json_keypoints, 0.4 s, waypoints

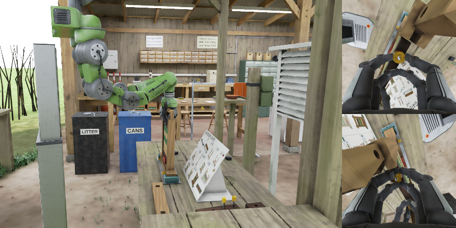R 539 -15 1029, 2 9 -100, -82 57 3, 0, tips 18 -7 148, 18 8 147, -18 9 147, -18 -6 146. L 579 90 1025, 0 0 -100, 98 21 0, 19, tips 19 17 145, 18 -18 145, -18 -5 140, -18 4 140. Base. Camera -75 -1495 1364, 38 91 -18, 92 -39 1
{"right": {"points": [536.1, -25.4, 1148.7, 547.1, -20.8, 1028.9, 530.8, -9.4, 1029.5], "thumb": [17.5, -7.4, 148.3], "index": [18.4, 8.0, 146.7], "middle": [-18.4, 8.7, 147.1], "ring": [-18.4, -5.8, 145.7]}, "left": {"points": [578.8, 90.7, 1145.3, 598.1, 94.5, 1025.3, 560.2, 86.5, 1025.3], "thumb": [18.7, 17.3, 145.2], "index": [18.4, -17.5, 145.2], "middle": [-18.4, -4.5, 140.1], "ring": [-18.4, 4.5, 140.1]}, "base": [0.0, 0.0, 0.000]}

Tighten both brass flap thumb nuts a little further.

{"right": {"points": [536.1, -25.2, 1148.7, 547.0, -20.8, 1028.8, 530.6, -9.3, 1029.4], "thumb": [11.0, -3.5, 146.0], "index": [18.4, 8.4, 147.0], "middle": [-18.4, 8.1, 146.9], "ring": [-18.4, -10.2, 147.7]}, "left": {"points": [573.2, 89.8, 1146.5, 585.2, 88.7, 1026.5, 561.4, 90.2, 1026.5], "thumb": [18.1, -24.9, 116.1], "index": [18.4, 37.6, 98.1], "middle": [-18.4, 35.6, 105.1], "ring": [-18.4, -35.6, 104.1]}}
